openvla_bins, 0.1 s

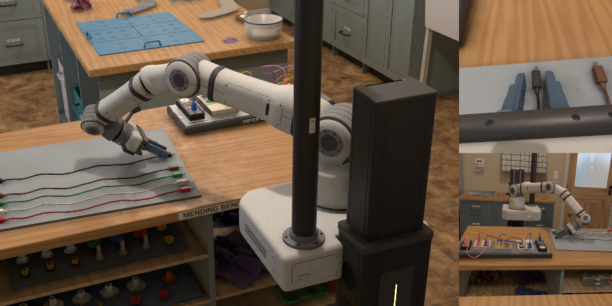R -193 -4 2096, 80 39 46, 30 41 -86, 26. Base. Camera 937, -2 -90 -44

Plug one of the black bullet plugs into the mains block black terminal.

128 129 129 128 128 128 61 128 128 128
